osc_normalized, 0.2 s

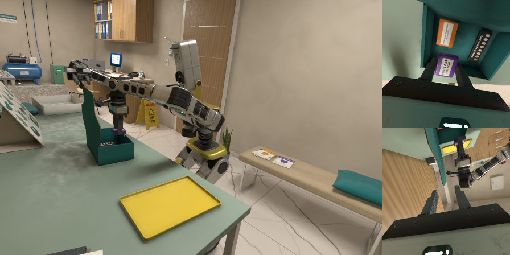R 571 -191 308, -2 97 -26, -100 -2 0, 41. L 474 50 128, 0 0 -100, 2 -100 0, 45. Base. Camera 748 975 476, -57 -76 -31, -82 57 10

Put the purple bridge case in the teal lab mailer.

[0.000, 0.000, 0.000, 0.000, 0.000, 0.000, 0.26, 0.003, -0.236, -0.020, -0.002, 0.006, -0.003, 0.38, 0.000, 0.000, 0.000]
